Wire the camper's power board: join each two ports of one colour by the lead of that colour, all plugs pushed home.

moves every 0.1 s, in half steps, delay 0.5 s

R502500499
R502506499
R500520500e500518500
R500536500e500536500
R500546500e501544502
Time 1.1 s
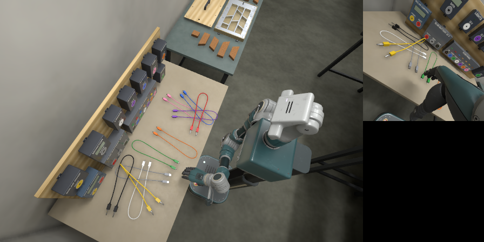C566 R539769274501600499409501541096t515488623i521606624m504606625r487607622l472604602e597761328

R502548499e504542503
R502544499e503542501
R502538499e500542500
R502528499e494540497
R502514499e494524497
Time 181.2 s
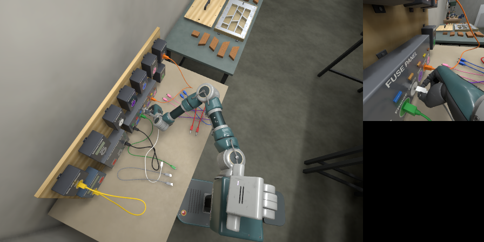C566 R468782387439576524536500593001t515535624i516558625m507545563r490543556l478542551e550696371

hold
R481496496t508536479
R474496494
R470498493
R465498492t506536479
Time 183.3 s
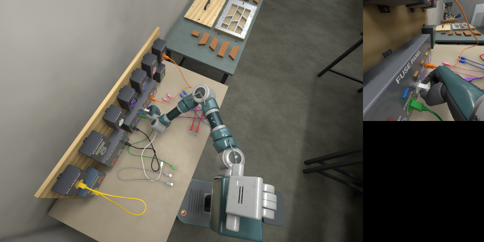C566 R465782386439575526539500592000t513544621i514571627m507545563r490543556l478542551e546697370

R537506395500550500500t501495501m499500506r500500504
R537512393500552498500t500497501i500497500r500500502l500500503e420542463
R537514393498552499500r500500502e418536455
R534516391498552499500l500500502e409512445
R528514389498550499500m500500501r500499501e405498434
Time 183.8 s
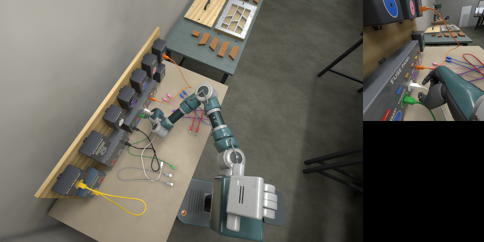C566 R474774375444575535553500585010t514532623i515571625m507544568r490542560l478540554e546695370

R523514386498550499500r500499501e409494427
R519514385498548500500e416488423
R514514384498546500500e426496421
R512518384496544499500e437500422
R512522384496540499500e448516426
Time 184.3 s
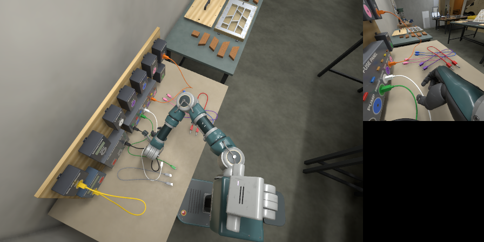C566 R484776348466575556585500552013t515527624i515567626m506544573r490541565l478539558e523702359

R511526387496532501500
R511530395496526501500
R511530413498518499500
R509526432498510499500
R506518454498506500500
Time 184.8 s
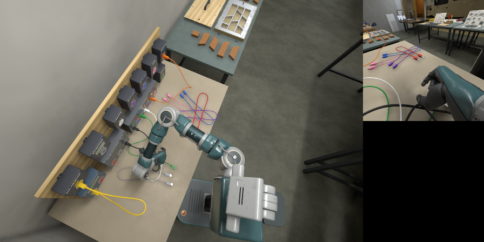C566 R489780318492576564599500512013t515527624i515567626m506543574r490540566l478539559e502700338

R504512472
R503506487
hold
hold
R504500507t501502500i500497500
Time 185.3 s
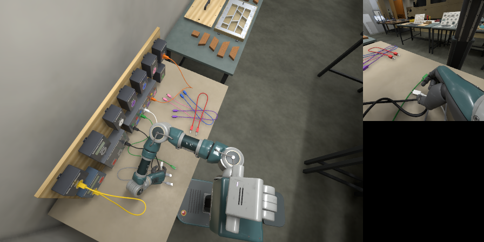C566 R492787295506577563600499492013t515527624i515567626m506543574r490540566l478539559e494709323

R504502518t501509498i501491498m500500499
R505502532t500502500i500498500m500500501
R508504541t501509498i501491498m500500499r500500499l501500499
R508504545t500497501i499503501m500500501r500500501l501500500
R508504545
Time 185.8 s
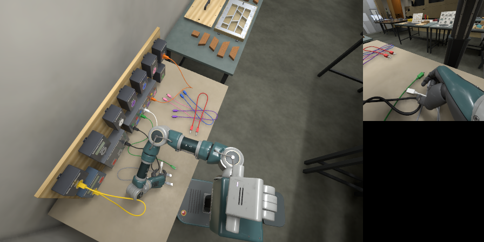C566 R492789290507578562599500490013t515527624i515567626m506543574r490540566l478539559e493711320

R506508546t499495501r500500501
R508512543
R505522532
R504528518
R504524507
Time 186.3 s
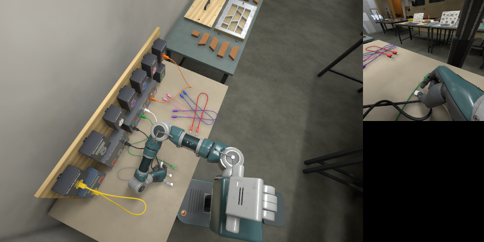C566 R493790299507578562599500490002t516534623i516559624m506543574r490540565l479539559e496710327

R502516500
R500508490
R500502482
R500498475
R499498469
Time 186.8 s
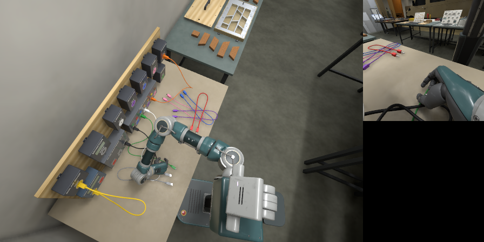C566 R495795309507578562599500490009t515530624i515564626m506543575r490540566l479539559e500711333

R499502467
R499506467
R500506475
R501506485
R500506492
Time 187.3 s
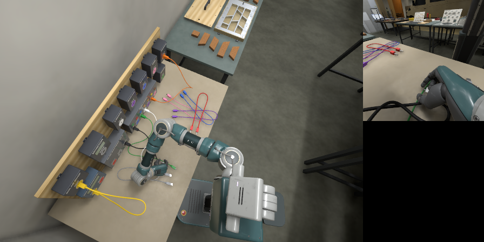C566 R495798307507578562599500490009t515530624i515564626m506543575r490540566l479539559e499713331

hold
hold
hold
R505500497t498499500i499502500
R511494493499502502500i498502500
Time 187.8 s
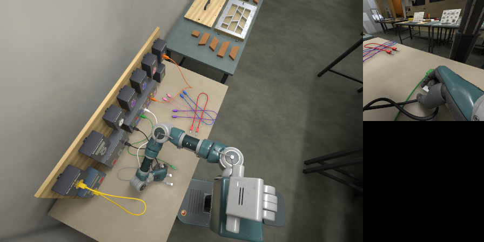C566 R494799300507578563599500490009t516530624i516563625m506543575r490540566l479539559e497715326

R512492491499510502500
R512494489500520500500t499500500
R506498488500524500500i500499500
R495502487500522500500t501500500
R490504484500514500500
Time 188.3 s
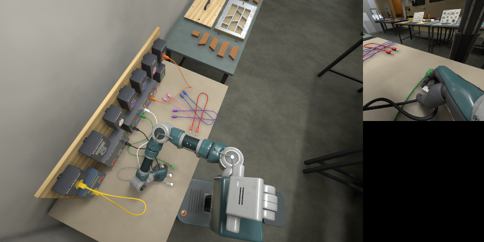C566 R495798300507578562599500490010t516529624i515564625m506543575r490540566l479539559e497715326

R494506483
R498506490
hold
Rt499500500
Rt498500500
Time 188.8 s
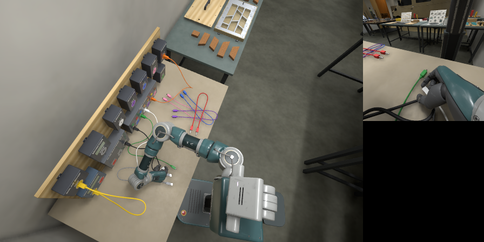C566 R495798297517578560596500473010t515529624i515564625m506543575r490540566l479539559e498716327

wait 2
R503500497t498494500i500507499
R507500496t498492500i500508499
R509498496t497492500i500507500
R507496496500502500500t497494500i499502500
R499496496500514500500t498495500
R490498494500528500500t499497500i500499500
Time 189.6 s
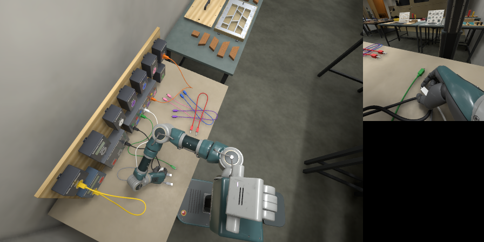C566 R495799295517578560596500472009t516529624i515564626m506543575r490540566l479539559e497717326

R486500493500538500500t499499500
R488500491500540500500t501503500
R488500493500536500500
R490500494500530500500i500499500
R495502495500522500500t501502500
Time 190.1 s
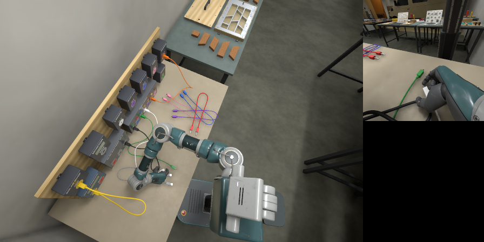C566 R496798295520578559595500468021t514521624i515571625m506543575r490540566l479539559e498717327

R497502495500514502500
R499502496500508502500
hold
hold
hold
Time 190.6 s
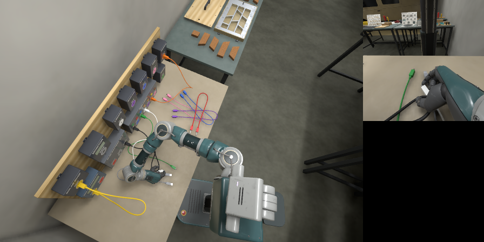C566 R493798293539578549579500439020t514522624i515571625m506543575r490540566l479539559e500719330

R502490500
R501480498
R503466495497506503500e502476516
R504454491495514505500
R506446488492526508500
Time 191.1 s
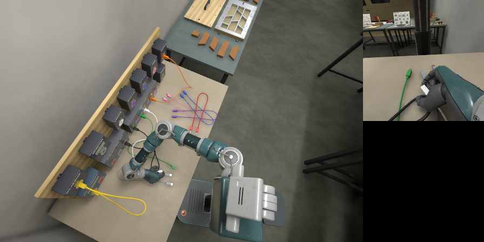C566 R492799292542578547574500433019t515523624i515571625m506543574r490540566l479539559e501719331

R509446486489534513500
R509454486489534515500
R507466486491530512500
R504478489494520508500
R504488493497512505500
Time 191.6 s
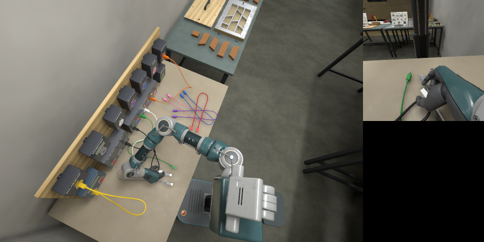C566 R492792292542580543571501430018t515523624i515571625m506543574r490540566l479539559e502714335

R503494495499506502500
hold
hold
hold
hold
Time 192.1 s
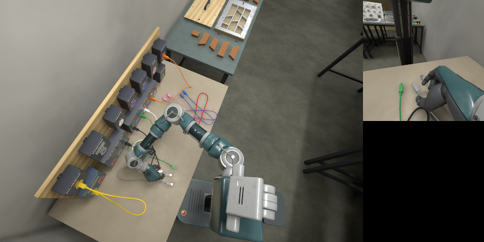C566 R494782288542587524550500413018t515523624i515571625m506543574r490540566l479539559e511708348

hold
R503502497
hold
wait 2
R500496500499506502500t500504500i500496500
R497494503497514505500
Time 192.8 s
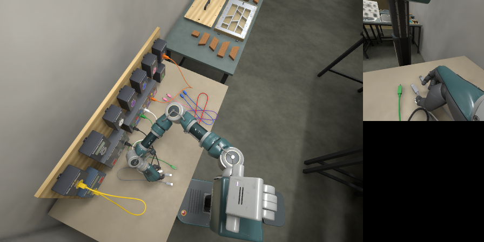C566 R494781288542588522547500412018t515523624i515571625m506543574r490540566l479539559e512708349

R493490506496524509500t500504500i500496500
R490490509495532515500t500499500i499500500
R488496509494540520500t501510497i501490497m500500498r500500498l500500499
R488504509495540522500t500501500i500499500m500501500r500500499l500499500
R490514509495534522500t501509498i501491498m500500499
R491520506496526519500t502522492i503479492m500500498r500501498l500500498
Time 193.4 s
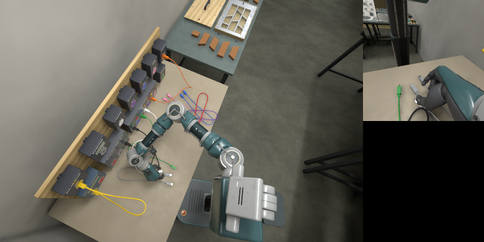C566 R494781288541589520543500410014t515526624i515568625m506543574r490540566l479539559e514708351

R495518503499516515500t500499500i500501500m500500501r500500501l500500501
R496512501500508510500t500509498i501493498m500500499r500500499l500501499
R498506500501504504500t499488504i498511504m500500502r500500502l500500501
Rl500500501
hold
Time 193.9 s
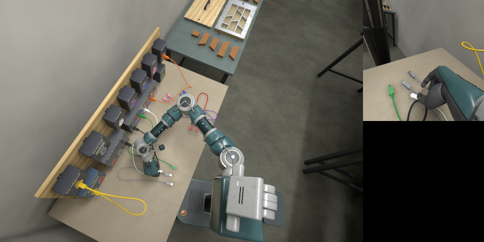C566 R490781290531595505514500401007t515531623i516563624m506544574r490540565l479539559e527706361

hold
R507508496
R514520497i500501500
R520534499500498500500
R523544501
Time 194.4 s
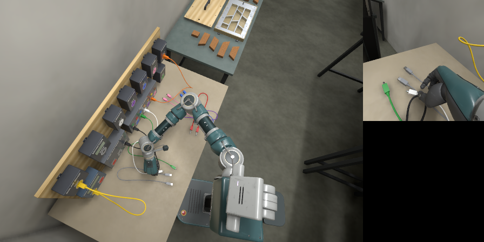C566 R488785291522598501502500400000t515537623i516558624m506543574r490540565l479539559e531707363

R520546499
R514540499
R508526498
R504514499
R503506497
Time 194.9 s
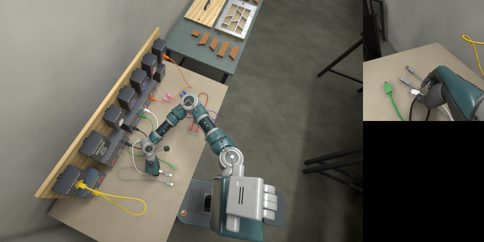C566 R490788291522597501503500400010t515529625i515564625m506544575r490540566l479539560e532709363

R501502498
R501500498500498500500
hold
hold
Ri500501500
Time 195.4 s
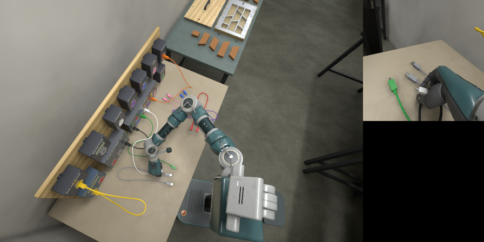C566 R493798291522597501503500400010t515529625i515564625m506544575r490540566l479539560e532713362

Rt500506500i500496500
hold
Rt500506500i500496500
Rt500505500i501495500
Rt500506498i501495498m500500499r500500499
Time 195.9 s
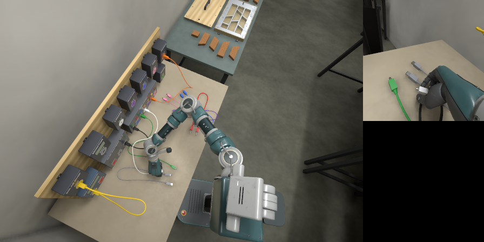C566 R494798291522597501504500400010t515529625i515564625m506544575r490540566l479539560e532713362

Rt501514495i502486495m500500497r500500497l500500498
Rt502521492i503479492l501500497
Rt502522492i504479492m500500497r500500497
Rm500500497r500500497l501501497
Rm500500497
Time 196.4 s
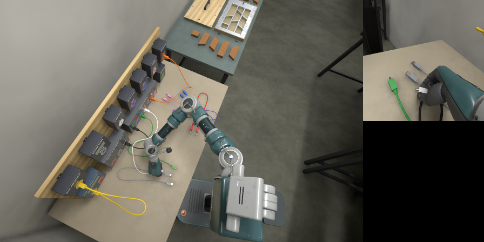C566 R494798291522597501504500400003t515534625i516561626m506543574r490540566l479539560e532713362

R501498498m500500497r500500497l500500498
Rm500500497r500500497l500500498
hold
Rm500500497r500501497l500501498
hold
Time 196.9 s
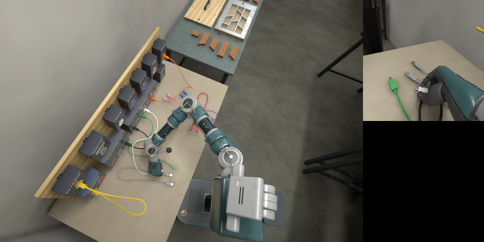C566 R494798291522597501504500400000t515536624i519559626m506544570r490540562l479540556e532713362

Rm500500497r499501498l500501498
R503496495
R504490491
R502478483m500501499r500502499l500501499
R501466471e489480498
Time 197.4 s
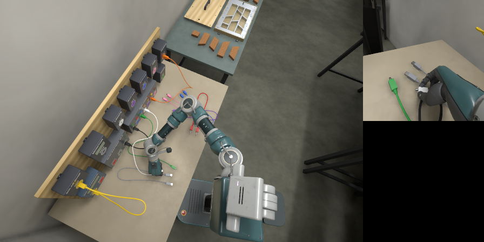C566 R494798291522597501504500400000t515536624i520559626m506544566r491541558l479540553e532713362

R497466453
R488476437
R480486431
R475494428
R476504432
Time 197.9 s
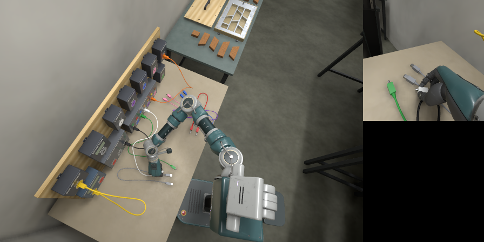C566 R494795289522597501504500400000t515536624i520559626m506544563r490542556l478542551e532712362

R477512438
R482520451
R489530470
R497530486
R501522496
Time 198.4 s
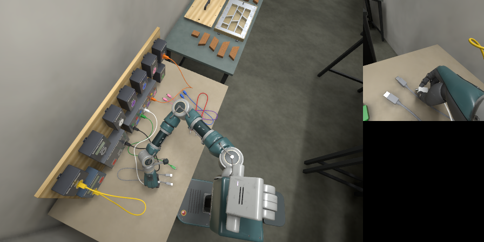C566 R489791272523597501504500400001t515536624i520559626m506545563r490543556l478542551e521710356

R502512500
hold
hold
hold
Rt501511497i499489496
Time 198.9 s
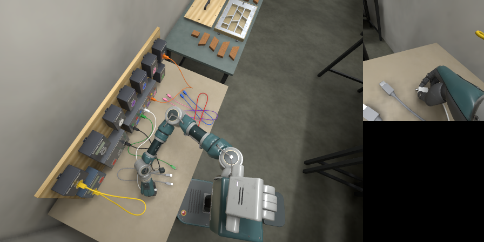C566 R485797263523597501504500400001t515536624i520559626m506545563r490543556l478542551e512715347

Rt499500500i500499500
Rt500499500i500501500
Rt500499500i501502500
Rt500499500i500502500
Rt500498500i500502500
Rt501493500i499506500m500499504r500498504l500499503
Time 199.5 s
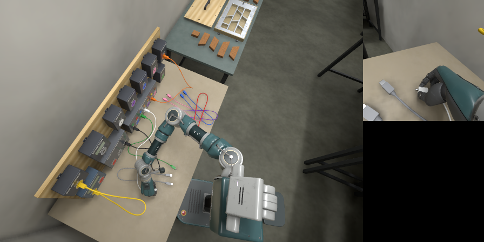C566 R485798264522597501504500400001t515536624i519559626m506545563r490543556l478542551e512716347

Ri497505499m500499506r500499504
Rm500500506r500498507l501498506
Ri497500500m500500506l500499503
Rm500500506r500500503l500500503
Rm500500502r500500502l500500502
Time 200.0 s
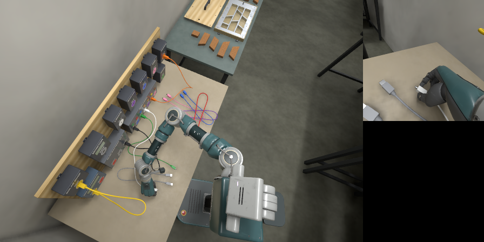C566 R485798264522597501504500400006t514533625i519563626m506545563r490543556l478542551e512716347

R501500498500500498500m500500502r500500502
R499500496501496496500
R497500495502490489500r500500502l501500501
R495500495502484481500
R492502494504480474500m500500501
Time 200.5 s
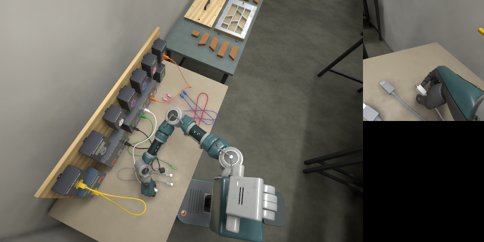C566 R485798264522597501504500400013t515527625i515567626m506544573r490541563l478540557e512716347

R492502492505476470500l500499501
R492500492507474470500
R492500492508474472500
R494502493508478473500
R497502495510482479500
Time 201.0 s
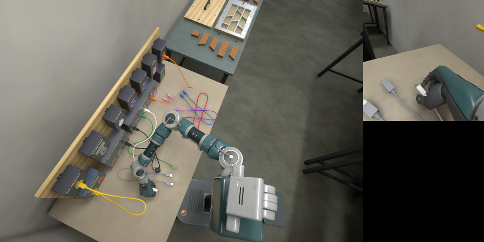C566 R485798263533594504513500401013t515527625i515567626m507543574r490541566l479540559e509718343

R497502497507486486500
R499500496504492491500
R501502498503496495500
R501504498
R501504498
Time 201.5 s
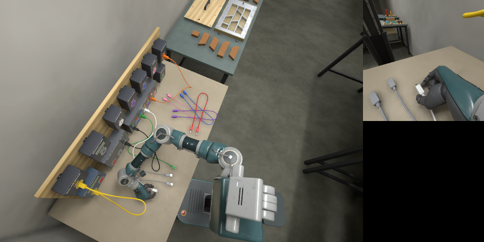C566 R483798262554582519534500406013t515527625i515567626m507543574r490541566l479539560e499723325

hold
hold
hold
R502498500500506500500
R502498500500514500500
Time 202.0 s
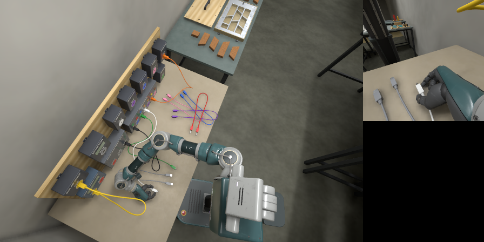C566 R482799262557578525540500408013t515527625i515567626m507543574r490541566l479539560e496725318

R503498503500526500500
R503498505500538500500
R504498507500548500500
R503500505500552500500
R503500505500552500500
R505500505498550500500
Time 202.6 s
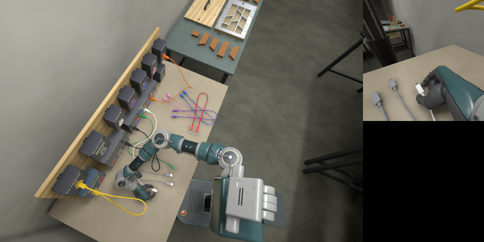C566 R482799262559578522535500406013t515527625i515567626m507543574r490541566l479539560e497725320

R505500505498542500500
R505500503500532500500
R502500501500522502500
R502502500500514502500
R502502500
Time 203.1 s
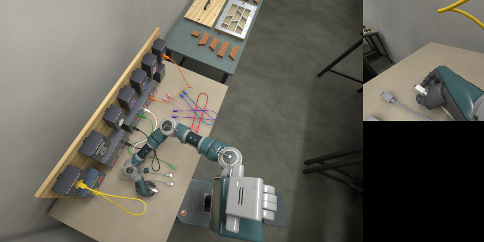C566 R483799263563578493489500401013t515527625i515567626m507543574r490541566l479539560e506724336

R502502500
R501502498
Rt499499500
Rt498499499
hold
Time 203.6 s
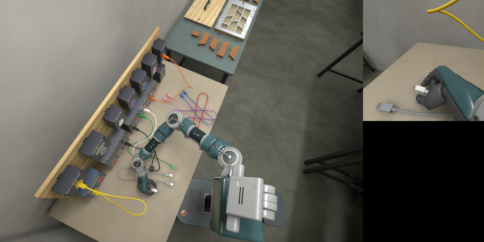C566 R483799264559578478466500406013t516527625i515567626m507543574r490541566l479539560e514724345

Rt499504500i500496500
Ri500494499
R504500499
Rt499505500i500494500
Rt499505500
Rt499505500i500496501
Rt499502499i500498499
Rt500514495i502486494m500500498r500500498l500500499
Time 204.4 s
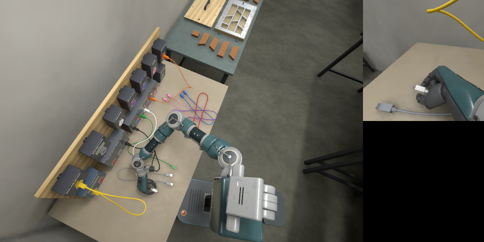C566 R483799264559578478466500406010t516529625i515563626m507543574r490541566l479539560e514724345

Rt502526489i505474487m500500497r500500497l501500497
Rt502527489m500500497
Rt501518494i503483494m500500497r500500497l501501497
Rt500515495i502485494m500500497r500500497l501501497
Rm500500497
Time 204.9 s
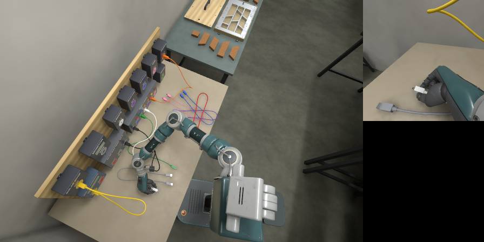C566 R484799264559578478466500406004t516532625i516558626m507543574r490541566l479539560e514724346

Rt501515495m500500497r500500497l500500498
R501496498
R501486498m500500497r500500497l500500498
R502470500500498500500
R503446503500486500500m500500497r500501498l500501498
